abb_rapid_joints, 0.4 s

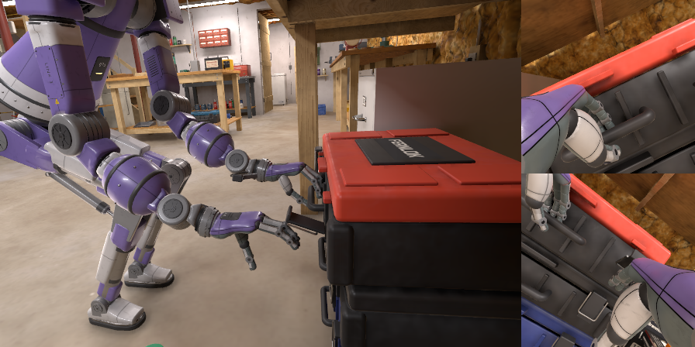R joints 35 -2 11 67 137 -17 -142, 537 -218 344, 58 1 -82, 82 1 58, 96, tips 15 -12 123, 21 106 124, 4 106 125, -13 107 122. L joints 50 -17 -9 50 21 18 -24, 617 -43 400, 62 -20 -76, -78 -2 -63, 20, tips 15 -28 124, 21 -64 125, 4 -62 125, -12 -63 122. Torso joints 165. Camera 642 -785 697, -20 94 -29, 98 18 -7
T_ROB_R: MoveAbsJ [34.7,-1.6,11.4,66.7,136.7,-16.7,-141.8], vmax, fine, tool0;
T_ROB_R: g_MoveTo 96.0;
T_ROB_R: Set_thumb [15.0,-12.1,123.1];
T_ROB_R: Set_index [21.1,105.7,124.2];
T_ROB_R: Set_middle [4.0,106.3,125.3];
T_ROB_R: Set_ring [-12.5,106.7,121.6];
T_ROB_L: MoveAbsJ [50.0,-16.8,-9.0,50.3,20.9,17.9,-24.1], vmax, fine, tool0;
T_ROB_L: g_MoveTo 20.5;
T_ROB_L: Set_thumb [15.3,-27.9,124.0];
T_ROB_L: Set_index [20.9,-64.4,125.2];
T_ROB_L: Set_middle [4.1,-62.3,125.3];
T_ROB_L: Set_ring [-12.4,-62.9,121.7];
Set_torso [164.8];

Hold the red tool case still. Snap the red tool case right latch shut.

T_ROB_R: MoveAbsJ [36.4,-1.5,11.4,65.2,136.5,-16.4,-141.7], vmax, fine, tool0;
T_ROB_R: Set_thumb [14.9,-12.0,123.1];
T_ROB_L: MoveAbsJ [49.9,-16.8,-8.9,50.5,20.8,17.7,-24.1], vmax, fine, tool0;
T_ROB_L: g_MoveTo 8.7;
T_ROB_L: Set_thumb [15.4,-32.9,124.1];
T_ROB_L: Set_index [20.9,-57.9,125.2];
T_ROB_L: Set_middle [4.1,-54.3,125.3];
T_ROB_L: Set_ring [-12.5,-54.8,121.7];
